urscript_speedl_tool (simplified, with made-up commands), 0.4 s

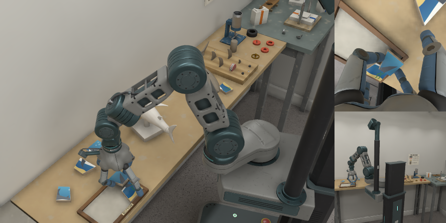R -168 1009 783, 3 100 4, 65 -5 76, 41, tips 0 -30 157, 97 0 156, 0 29 157, -97 0 156. Base. Camera 1058, 0 67 74, 100 1 0

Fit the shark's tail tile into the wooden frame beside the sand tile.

speedl(in_tool([0.005, 0.000, 0.007, 0.00, 0.00, -0.03]), a=5)
rq_move(214)
set_thumb([0.000, 0.000, 0.000])
set_index([0.000, 0.000, 0.000])
set_middle([0.000, 0.000, 0.000])
set_ring([0.000, 0.000, 0.000])
set_base([0.000, 0.000, 0.000])
